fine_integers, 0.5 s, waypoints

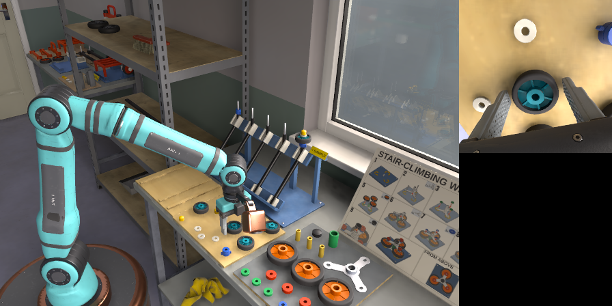R 502 412 26, 0 0 -100, 26 97 0, 69. Base. Camera 1237 -387 924, -60 63 -49, 74 68 -2
50223,41157,2568,4109,31145,22,6945,0,0,0

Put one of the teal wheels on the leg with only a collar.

50220,41171,2367,4108,31137,37,4445,19,11,-4
